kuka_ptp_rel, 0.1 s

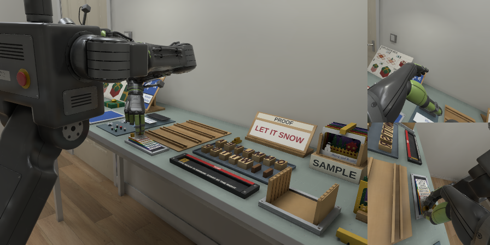R joints 89 4 -109 81 -66 101 36, 373 -38 864, 0 0 -100, -78 -62 1, 12, tips 15 34 125, 25 61 126, 7 60 125, -10 43 56, -22 42 51. L joints 43 29 -8 135 35 -88 79, 495 152 1175, 51 -69 -51, -86 -43 -26, 96, tips 15 12 123, 21 -106 124, 4 -106 125, -13 -107 122, -28 -104 102. Torso joints 409. Base. Camera -461 -714 1229, 83 48 -30, 51 -86 4

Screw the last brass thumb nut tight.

R: PTP_REL {A1 0.84, A2 -1.10, A3 -0.87, A4 2.68, A5 -3.84, A6 0.96, A7 -6.64}
R: GRIP(21.6)
R: SET_ring({ring_x 0.1, ring_y -0.6, ring_z 2.2})
R: SET_little({little_x -0.1, little_y -0.8, little_z 2.4})
